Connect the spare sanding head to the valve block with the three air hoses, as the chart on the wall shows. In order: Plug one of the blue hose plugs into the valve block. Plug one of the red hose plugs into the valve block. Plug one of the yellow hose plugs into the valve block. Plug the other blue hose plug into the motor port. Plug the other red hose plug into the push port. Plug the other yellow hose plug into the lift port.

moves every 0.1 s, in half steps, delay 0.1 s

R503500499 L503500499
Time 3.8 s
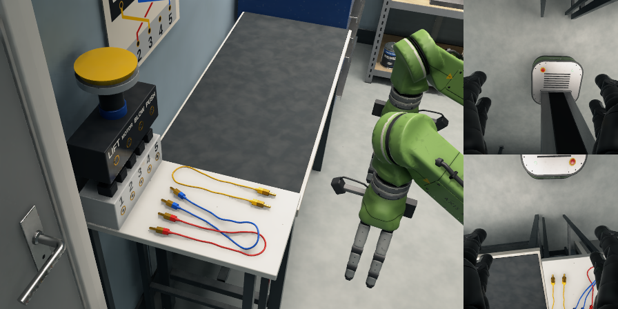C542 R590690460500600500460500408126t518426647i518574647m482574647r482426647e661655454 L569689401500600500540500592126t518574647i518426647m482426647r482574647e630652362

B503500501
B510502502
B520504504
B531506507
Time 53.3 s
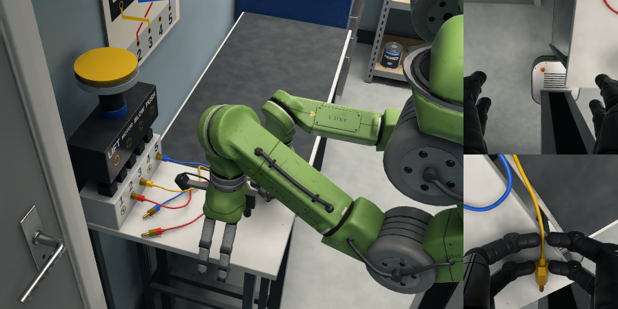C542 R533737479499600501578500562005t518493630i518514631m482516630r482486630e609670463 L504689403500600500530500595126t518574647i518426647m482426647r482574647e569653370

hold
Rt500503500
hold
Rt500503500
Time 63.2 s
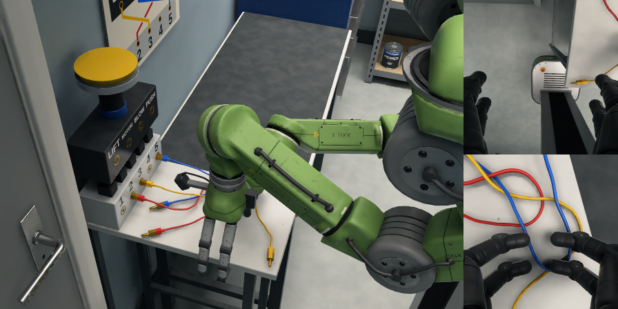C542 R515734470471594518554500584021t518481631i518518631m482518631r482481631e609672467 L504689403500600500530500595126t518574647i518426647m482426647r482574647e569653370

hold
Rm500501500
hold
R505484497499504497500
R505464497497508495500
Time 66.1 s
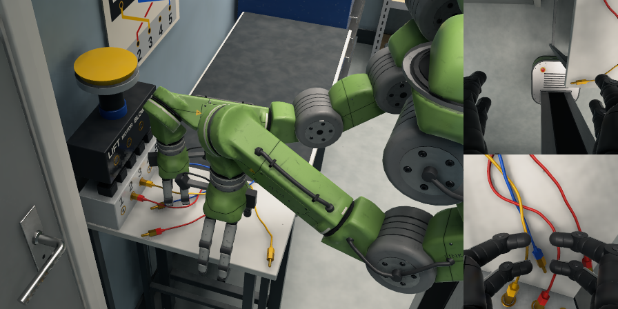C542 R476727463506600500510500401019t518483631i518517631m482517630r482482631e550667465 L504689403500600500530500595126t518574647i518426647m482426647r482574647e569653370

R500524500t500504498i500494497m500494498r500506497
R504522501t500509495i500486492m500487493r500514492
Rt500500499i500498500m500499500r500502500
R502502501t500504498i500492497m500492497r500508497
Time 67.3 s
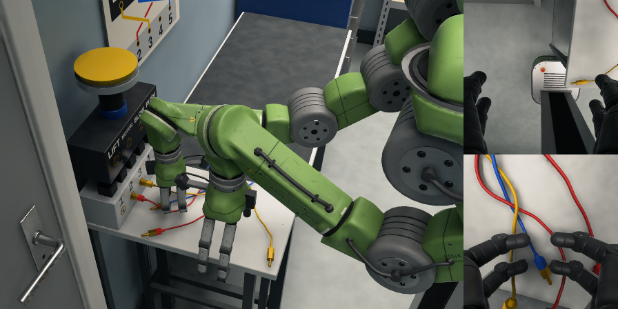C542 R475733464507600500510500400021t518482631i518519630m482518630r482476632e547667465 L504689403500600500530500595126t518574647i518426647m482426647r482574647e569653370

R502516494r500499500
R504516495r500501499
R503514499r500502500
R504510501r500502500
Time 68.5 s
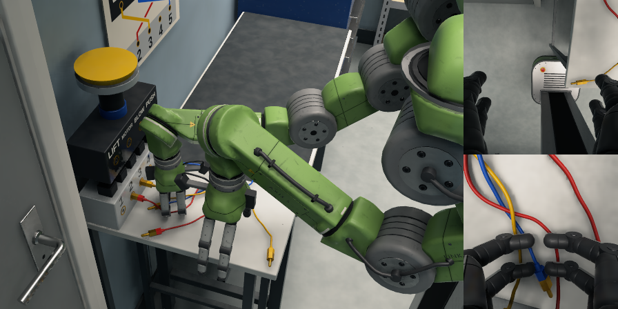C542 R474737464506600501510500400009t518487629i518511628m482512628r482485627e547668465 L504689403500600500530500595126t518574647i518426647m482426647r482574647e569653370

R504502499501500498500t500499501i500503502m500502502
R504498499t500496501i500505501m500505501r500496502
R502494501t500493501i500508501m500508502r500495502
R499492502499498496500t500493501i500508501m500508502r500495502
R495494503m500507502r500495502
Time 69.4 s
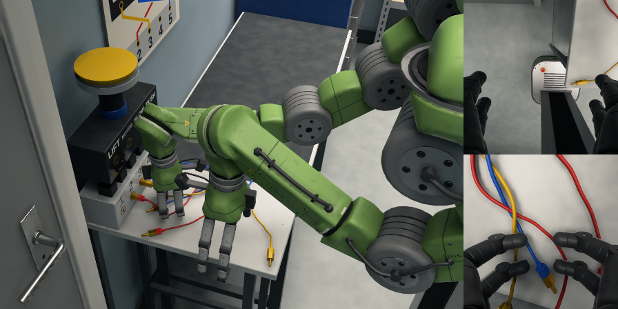C542 R473736464509600501512500401027t518479630i518521630m482523631r482478631e544666465 L504689403500600500530500595126t518574647i518426647m482426647r482574647e569653370

hold
R502504501
Rm500500501r500499501
hold
hold
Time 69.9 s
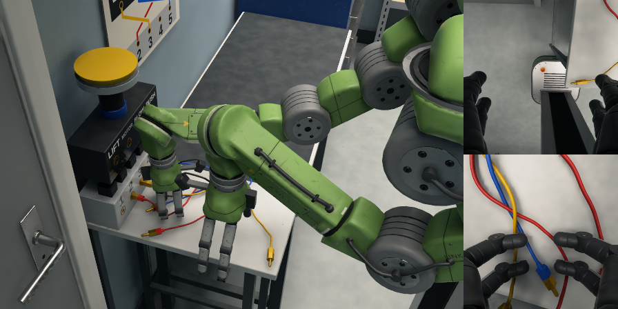C542 R472737464508600501512500401027t518479630i518521630m482523630r482478630e544666465 L504689403500600500530500595126t518574647i518426647m482426647r482574647e569653370

Rt500500501
R504504501500500500500t500503501i500497501m500497501r500502501
R506500502499500504500t500504500i500495500m500495500r500504500
R506498500500500506500t500504500r500505500
R506498500t500503500i500494500m500495500r500505500
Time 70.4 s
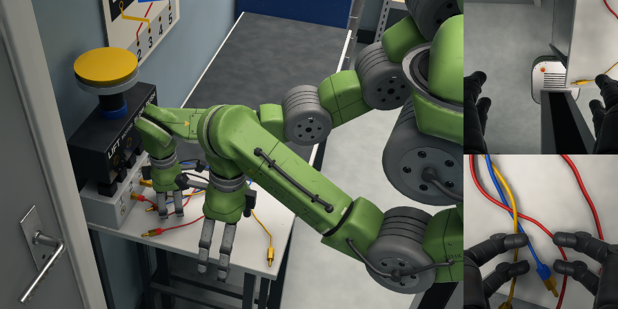C542 R473736464507600501512500401023t518481631i518520631m482521631r482479631e545666465 L504689403500600500530500595126t518574647i518426647m482426647r482574647e569653370

R504498499499500502500t500503500i500495500m500495500r500505500
Ri500495500m500495500r500505500
Rt500503500i500495500m500495500r500505500
Rt500503500i500495500m500495500r500505501
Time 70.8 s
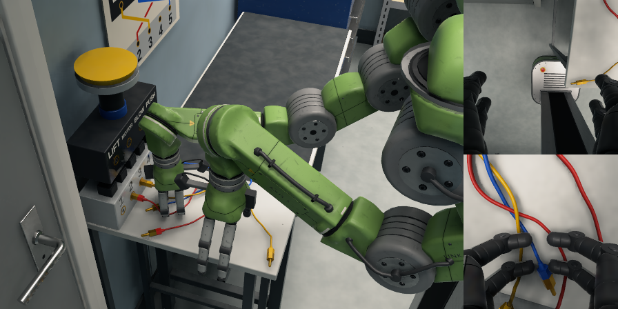C542 R473736464505600501512500401014t518484631i518514631m482516631r482485630e547668465 L504689403500600500530500595126t518574647i518426647m482426647r482574647e569653370

Rt500504500i500495500m500495500r500504501
Rt500504500i500495500m500495500r500505501
Rt500504500i500495500m500500499r500500499
Rt500504500i500495500
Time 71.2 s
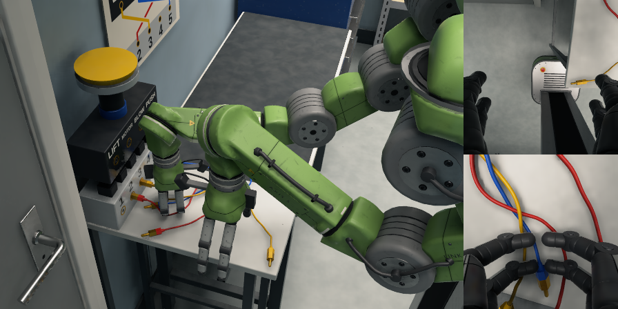C542 R473736464505600501512500401006t518487631i518509631m482512631r482489631e547668465 L504689403500600500530500595126t518574647i518426647m482426647r482574647e569653370

Rt500505499i500495499
Rt500505500i500494500r500499500
Rt500505500
R509500499500496500500t500505499
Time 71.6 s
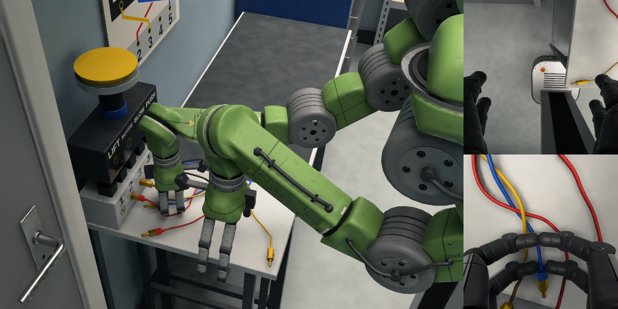C542 R473736464505600501512500401000t518492631i518504631m482512630r482489630e547668465 L504689403500600500530500595126t518574647i518426647m482426647r482574647e569653370

R518500497500494500500t500506499
R520500496500494500500t500506498
R522502497500494500500t500507498
R522502499500494500500t500503497i500494496m500499500r500501500
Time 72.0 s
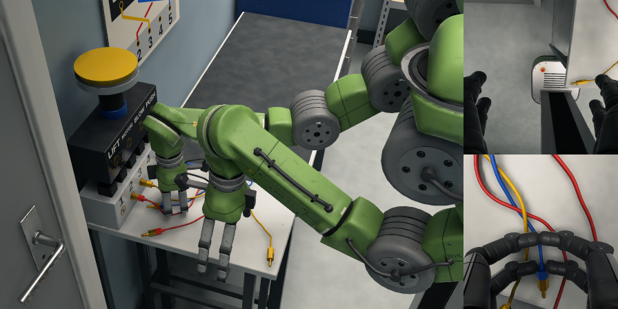C542 R475736464505600501515500401000t518493633i518505634m482512630r482489630e549669465 L504689403500600500530500595126t518574647i518426647m482426647r482574647e569653370

R522502497501494498500t500505496i500490494m500495498r500505498
R522502497499492497500t500507494i500487491m500492496r500508496
R520502496i500486491r500508496
R515502499500496500500
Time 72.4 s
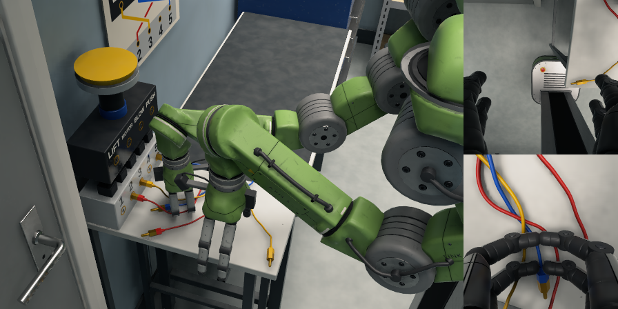C542 R479736463505600501520500402000t518494632i518505633m482508628r482491629e553671465 L504689403500600500530500595126t518574647i518426647m482426647r482574647e569653370

hold
hold
hold
Rt500505496i500490493m500498499r500503499
Rt500496498i500502496m500505501r500496500
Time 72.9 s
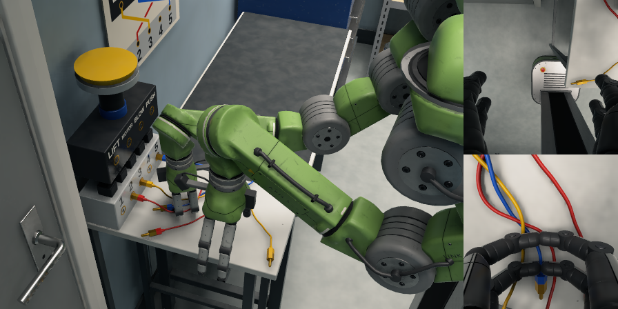C542 R480736463505600501522500402000t518494632i518504633m482507628r482492628e554672465 L504689403500600500530500595126t518574647i518426647m482426647r482574647e569653370

Rt500488500i500513498m500512502r500489502
Rt500486500i500517499m500514503r500487502
Rt500486500m500513502r500487502
Rt500490499m500510502r500491501
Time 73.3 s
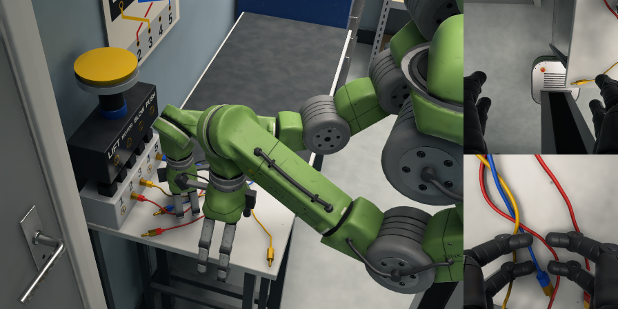C542 R480736463505600501522500402018t518482631i518516630m482517629r482482630e555672465 L504689403500600500530500595126t518574647i518426647m482426647r482574647e569653370

Ri500503500m500508502r500497501
Rr500501500
R502496501t501500501
R502492501t501502501
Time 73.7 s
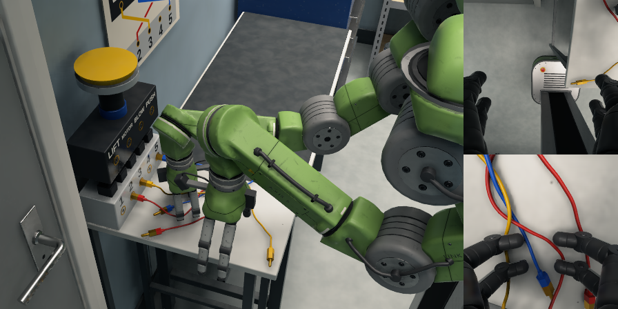C542 R480736463505600501522500402030t518475630i518521631m482524631r482478631e554672465 L504689403500600500530500595126t518574647i518426647m482426647r482574647e569653370

R502490501t500503500i500499499m500501500
R500490500t500506499i500495498m500494498r500505498
R500490500t500508497i500490496m500489496r500509496
R498488499t500501500i500499500m500499500r500501500
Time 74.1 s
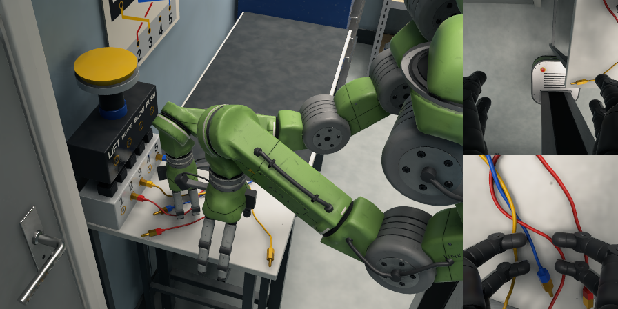C542 R480734463505600501522500402023t519479630i518519630m482522630r482481630e554671465 L504689403500600500530500595126t518574647i518426647m482426647r482574647e569653370

R494490500i500504501m500501501r500497501
R487494500
R485496501500498500500i500504502
R483496501i500502501
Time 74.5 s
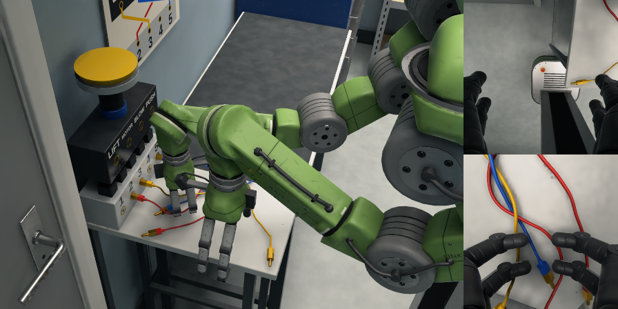C542 R478733463505600501522500402025t519479630i518520630m482521630r482480630e553670465 L504689403500600500530500595126t518574647i518426647m482426647r482574647e569653370

R487498500500498500500
hold
hold
R503498499
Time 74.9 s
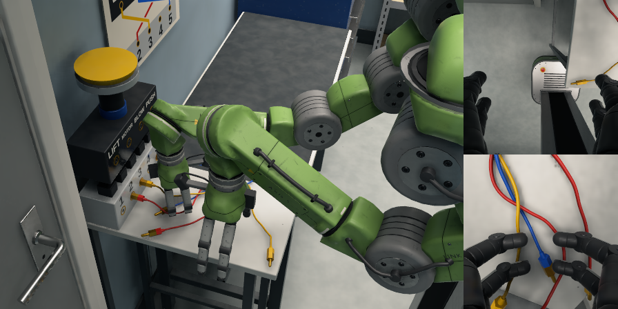C542 R476733463505600501523500403026t519479630i518521631m482521630r482480630e550669464 L504689403500600500530500595126t518574647i518426647m482426647r482574647e569653370

R501504496500494500500
R499510496501490498500
R499512496501492498500
R501514496501496498500
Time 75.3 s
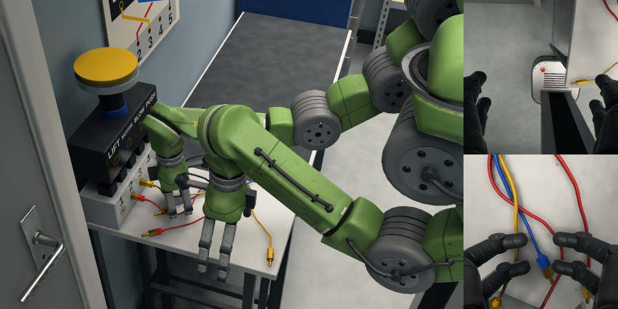C542 R476734463506600502527500404026t519479630i518521631m482521630r482479630e549668464 L504689403500600500530500595126t518574647i518426647m482426647r482574647e569653370

R503516499r500500501
R503514499m500501501
R504510499r500500501
Rm500502502
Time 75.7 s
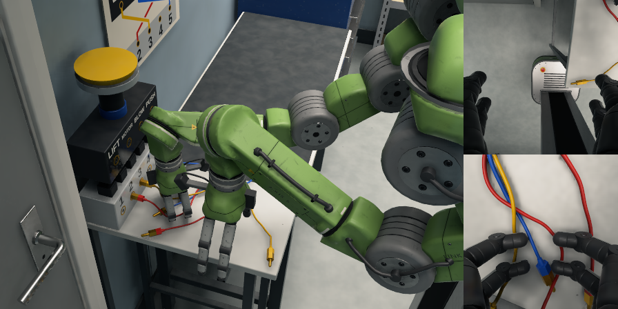C542 R475736463506600502528500404026t519479630i518521631m482519629r482479631e548668464 L504689403500600500530500595126t518574647i518426647m482426647r482574647e569653370

Rm500503502
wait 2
Rt500505501i500495501m500497502r500505500
Ri500495500m500496501
Rt500505500r500505500
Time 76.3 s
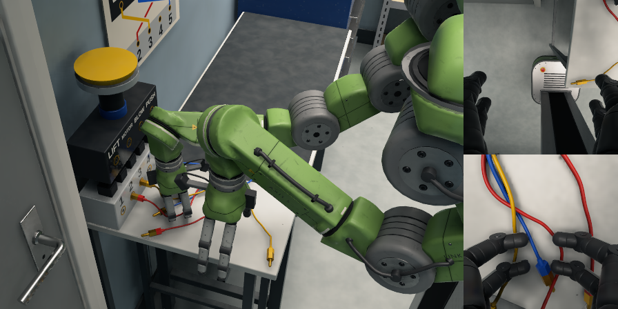C542 R475736462506600502528500404023t519481631i518520631m482518630r482480631e548668464 L504689403500600500530500595126t518574647i518426647m482426647r482574647e569653370

Rt500504500i500495500m500496501r500505500
Ri500495500m500496501r500505500
Rt500503500i500495500m500496501r500505500
Rt500503499i500495500m500500501r500505500
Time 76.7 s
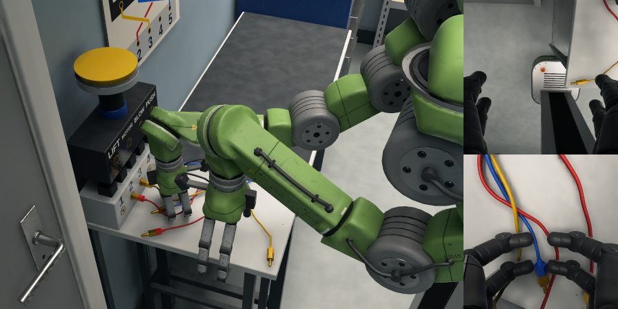C542 R475736462506600502528500404013t519485631i518514631m482514631r482484631e548668464 L504689403500600500530500595126t518574647i518426647m482426647r482574647e569653370

Rt500504499i500495500m500501500r500501499
Rt500504499i500495500r500500499
Rt500504500i500495500
Rt500504500i500495500
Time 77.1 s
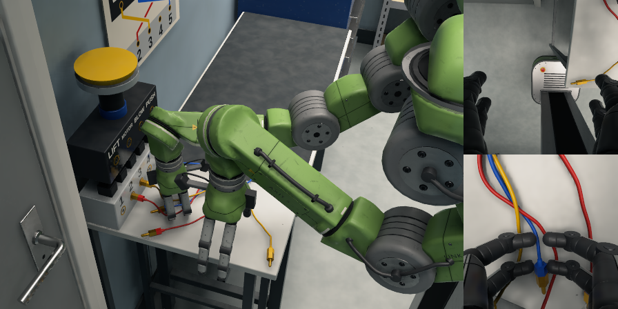C542 R475737462506600502528500404005t519489631i518510631m482514630r482484631e548668464 L504689403500600500530500595126t518574647i518426647m482426647r482574647e569653370

Rt500504500i500495500
Rt500504500i500495500
Rt500504500i500499500
Rt500504499
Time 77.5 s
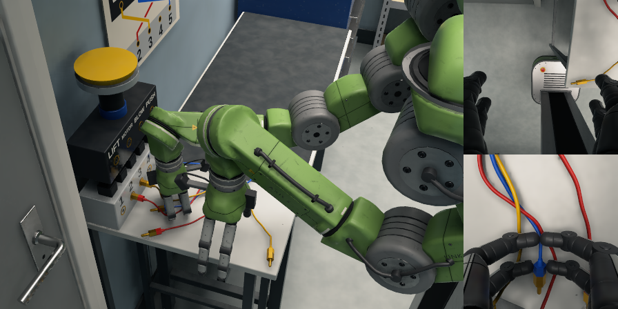C542 R475736462506600502528500404000t519492631i518507631m482514630r482483631e548668464 L504689403500600500530500595126t518574647i518426647m482426647r482574647e569653370

Rt500502499i500500499
Rt500507494i500486492m500489494r500512494
Rt500515488i500475482m500477485r500524485
Rt500520482i500469472m500471477r500530477
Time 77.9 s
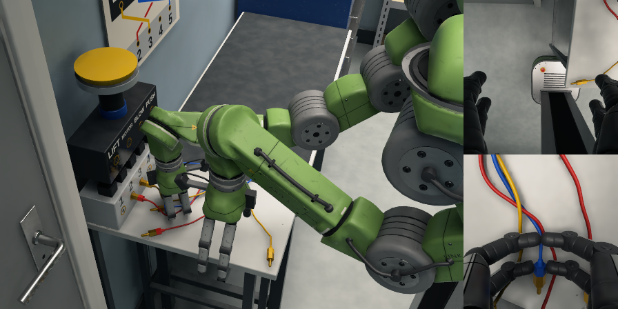C542 R475737462506600502529500404000t519493631i518507631m482512629r482485629e548668464 L504689403500600500530500595126t518574647i518426647m482426647r482574647e569653370

Rt500519484i500471475m500475482r500526482
Rt500520483m500474481r500527481
Ri500471474m500473481
Rt500521482i500470473m500473480r500528480
Rt500521481m500472479r500529479
hold
R506496500i500470472
R509480499501504498500
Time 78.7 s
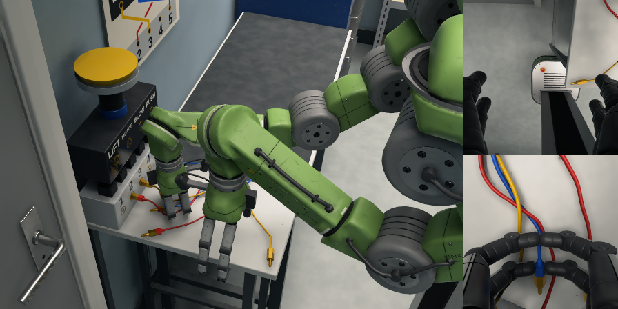C542 R475736462506600502529500404000t519493631i518506631m482511628r482486628e548668464 L504689403500600500530500595126t518574647i518426647m482426647r482574647e569653370

R516460497500518500500
R527446496500538500500
R533438496500548500500
R528430497500544500500i500470472
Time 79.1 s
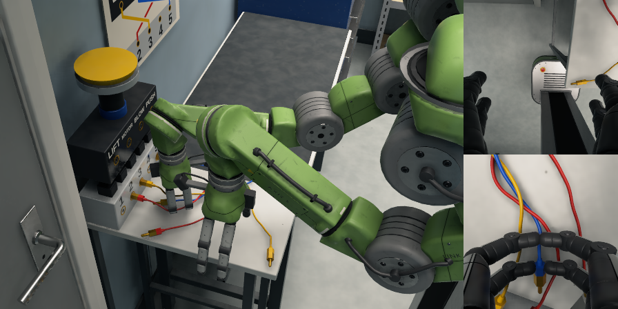C542 R477731462506600502520500402000t519493631i518506630m482511629r482486629e552669464 L504690403500600500530500595126t518574647i518426647m482426647r482574647e569653370

R520432498499534497500
R513442498499524497500
R509462499499514497500
R504482499
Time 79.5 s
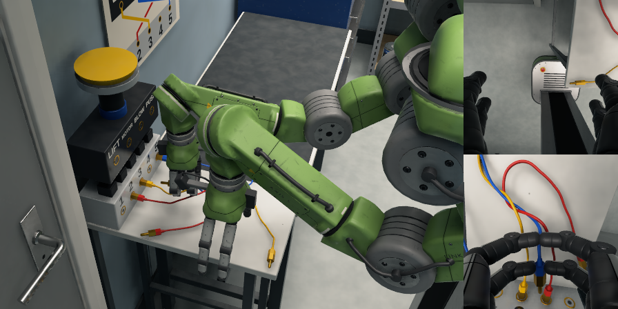C542 R483716461506600499489500401000t519493631i518505630m482511629r482486629e555668464 L504689403500600500530500595126t518574647i518426647m482426647r482574647e569653370

hold
R502498501
hold
hold
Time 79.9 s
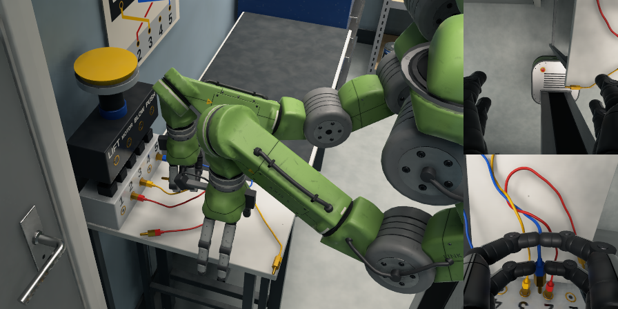C542 R483714461507600499487500401000t519493631i518505630m482511629r482486629e554667464 L504689403500600500530500595126t518574647i518426647m482426647r482574647e569653370

hold
R489488513501506503500
R475474525503510505500
R467460529503514503500
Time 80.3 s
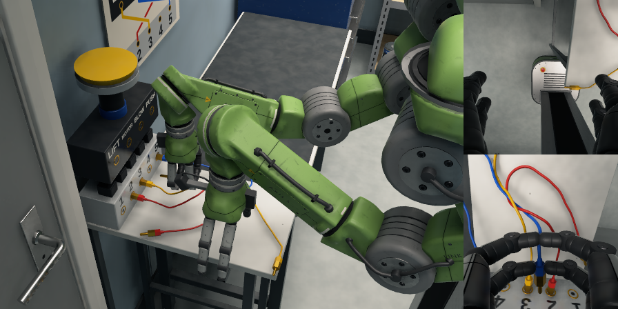C542 R481713463506600499485500401000t519493631i518505630m482511629r482486629e554666465 L504689403500600500530500595126t518574647i518426647m482426647r482574647e569653370

R471450524505514504500
R478438509508512503500
R484432497511512499500
R487436487513510498500
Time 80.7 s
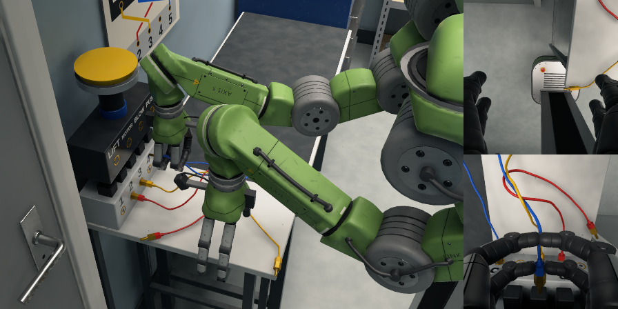C542 R475702467504600503475504403000t519493631i518505630m482511629r482486629e548661466 L504689403500600500530500595126t518574647i518426647m482426647r482574647e569653370

R485444480513508498500i500470473
R480458477511504497500t500522481
R479472476508502496500
R486486485
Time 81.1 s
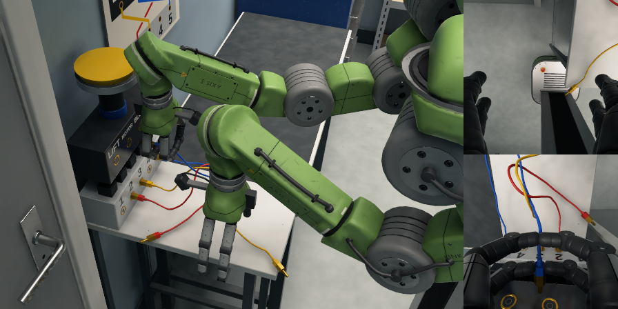C542 R471691463506599511471513405000t519493632i518505630m482511629r482486629e542651462 L504689403500600500530500595126t518574647i518426647m482426647r482574647e569653370

R496494494502500501500i500470472m500471477r500530477
hold
hold
hold
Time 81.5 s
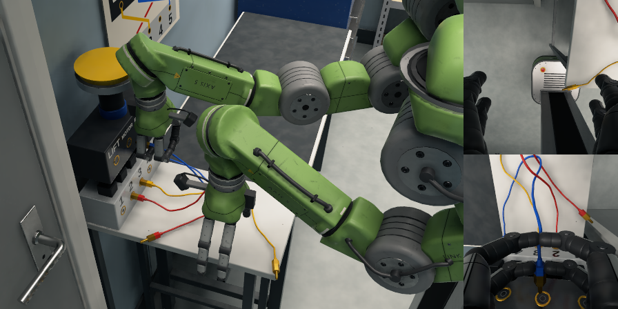C542 R470690462507599513471514406000t519494632i518505631m482511629r482486629e540649460 L504689403500600500530500595126t518574647i518426647m482426647r482574647e569653370

hold
hold
hold
hold
hold
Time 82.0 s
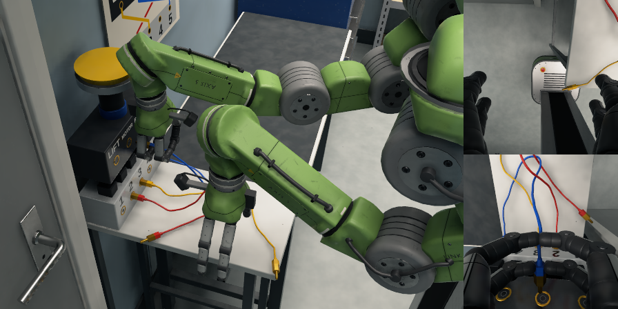C542 R470690462506599513471514405000t519494632i518505631m482511629r482486629e540649460 L504689403500600500530500595126t518574647i518426647m482426647r482574647e569653370

hold
hold
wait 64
R491500501499500497500
R480500504497498495500
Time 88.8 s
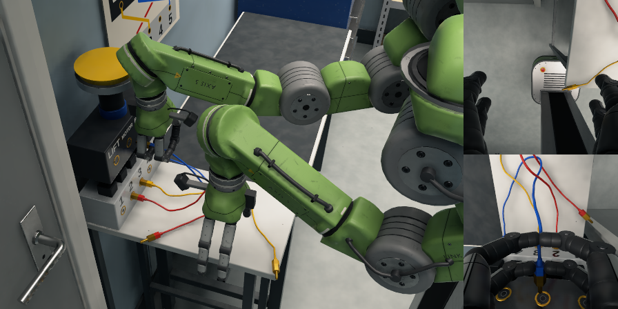C542 R470690462507599513471514405000t519494632i518505631m482511629r482486629e540649460 L504689403500600500530500595126t518574647i518426647m482426647r482574647e569653370

R479498506500498500500
R485498506502500507500e494498500
R491496503503500511500e507506498
R495496503504500514500
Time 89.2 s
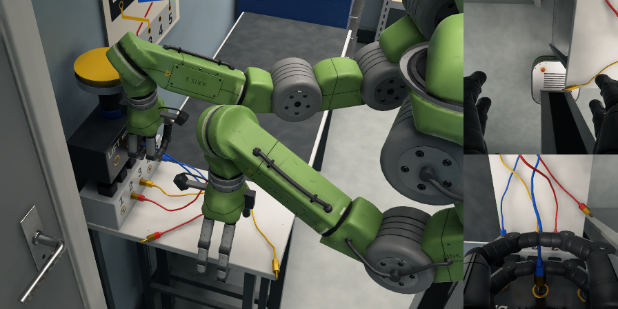C542 R465691462506599513471514405000t519494632i518505631m482511629r482486630e536647461 L504689403500600500530500595126t518574647i518426647m482426647r482574647e569653370

hold
R499494502t500522480
hold
hold
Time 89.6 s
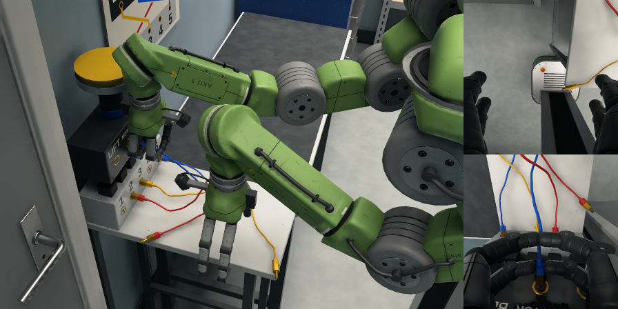C542 R465691462501599514471514405000t519494632i518505631m482511630r482487630e538649460 L504689403500600500530500595126t518574647i518426647m482426647r482574647e569653370

R490496505
R482496509
R473494510
R473494512
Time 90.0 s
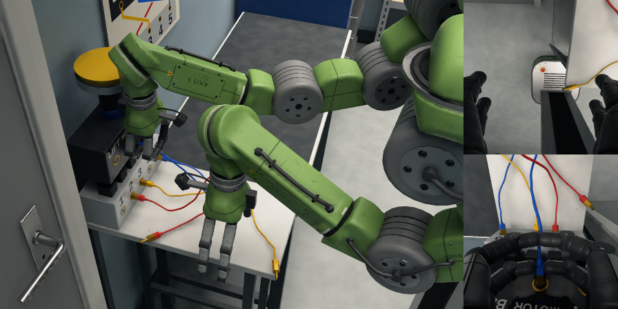C542 R463691463502599514471514405000t519494632i518505631m482511630r482486630e536649460 L504689403500600500530500595126t518574647i518426647m482426647r482574647e569653370

R475492511
hold
hold
Ri500469472
hold
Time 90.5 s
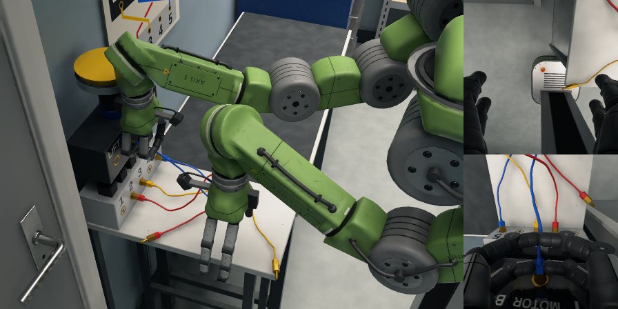C542 R461691463501599514470514406000t519494632i518505631m482511630r482486630e534648461 L505689403500600500530500595126t518574647i518426647m482426647r482574647e569653370

hold
R492496506
R497496503t500523480
R504498501
R509498499
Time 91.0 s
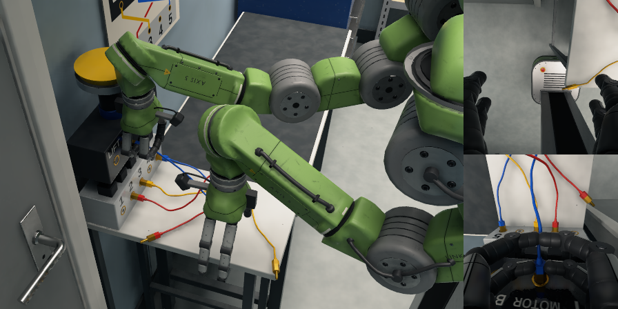C542 R461691464501599514470514406000t519494632i518505631m482511630r482486630e534648461 L504689403500600500530500595126t518574647i518426647m482426647r482574647e569653370

Ri500469471m500470476r500531476
R509498499t500523479
hold
Rm500470475
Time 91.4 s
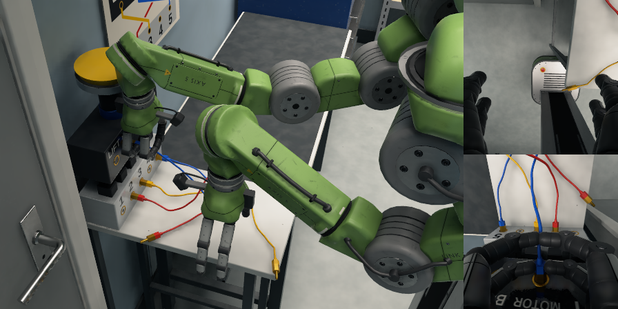C542 R461691464501599514471514405000t519494632i518505631m482511630r482487630e536649461 L504690403500600500530500595126t518574647i518426647m482426647r482574647e569653370

hold
hold
R504496499
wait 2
R506498500
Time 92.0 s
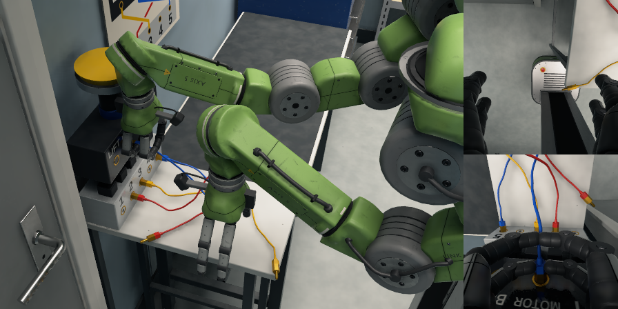C542 R461690464501599514471514405000t519494632i518505631m482511630r482487631e535648461 L504689403500600500530500595126t518574647i518426647m482426647r482574647e569653370

R504498501
hold
hold
hold
